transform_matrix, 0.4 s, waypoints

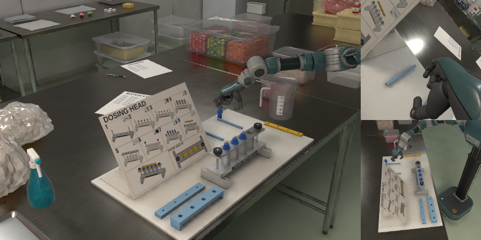R 581 -370 129, 0 2 -100, 100 -7 0, 29, tips 16 17 107, 16 77 107, 6 44 74, -10 40 66, -21 39 60. Base. Camera 412 1161 861, 21 -87 -45, -97 -23 -1
matrix: 0.075 0.997 0.002 0.581 0.997 -0.075 0.025 -0.370 0.025 0.000 -1.000 0.129; gripper: 0.029; thumb: 0.016 0.017 0.107; index: 0.016 0.077 0.107; middle: 0.006 0.044 0.074; ring: -0.010 0.040 0.066; little: -0.021 0.039 0.060
base: 0.000 0.000 0.000

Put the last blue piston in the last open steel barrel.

matrix: 0.072 0.997 -0.006 0.638 0.997 -0.072 0.007 -0.520 0.006 -0.007 -1.000 0.083; middle: 0.007 0.044 0.074; ring: -0.010 0.040 0.065
